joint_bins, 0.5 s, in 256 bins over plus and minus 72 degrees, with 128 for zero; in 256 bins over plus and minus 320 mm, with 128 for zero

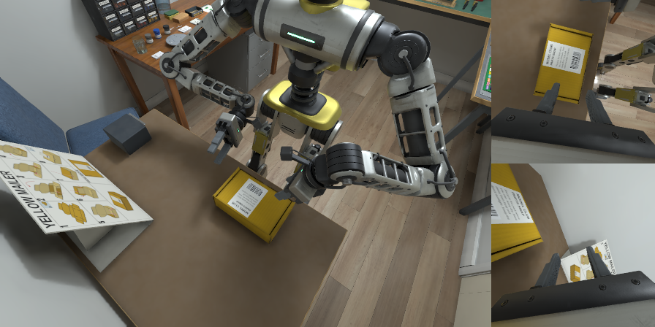R joints 43 41 -105 130 -49 -87 -164, 381 -82 162, 97 18 -15, 17 -13 98, 50. L joints 28 44 -29 125 73 -96 144, 357 145 169, 4 -42 -91, -100 0 -4, 50. Torso joints 469. Base. Camera 645 219 691, -46 -33 -83, -59 81 1

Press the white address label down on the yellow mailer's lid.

128 128 128 128 128 128 128 116 128 129 129 128 129 128 128 116 128 128 128 128
